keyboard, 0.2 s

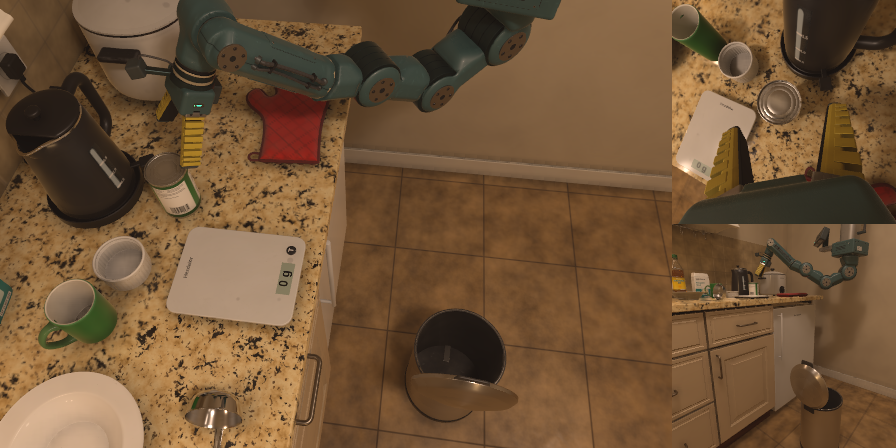R -299 694 581, -42 88 -24, -48 1 88, 92. Base. Camera 1760, -3 86 51, 100 3 0

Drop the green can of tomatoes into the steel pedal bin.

> a3 f1 w2 e1
